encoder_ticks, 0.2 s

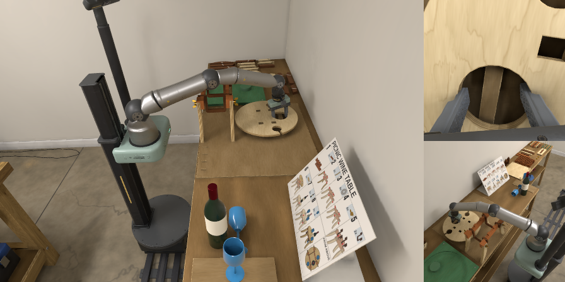R joints -14 69 5 41 -6 62 -86, 764 205 34, 14 3 -99, -96 -25 -15, 61. Torso joints 540. Base. Camera 502 -1122 929, -8 78 -62, 100 4 -8
1886,2834,2105,2511,1983,2754,1065,61,540,0,0,2048

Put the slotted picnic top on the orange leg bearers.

1888,2822,2106,2499,1987,2780,1072,73,540,0,0,2048
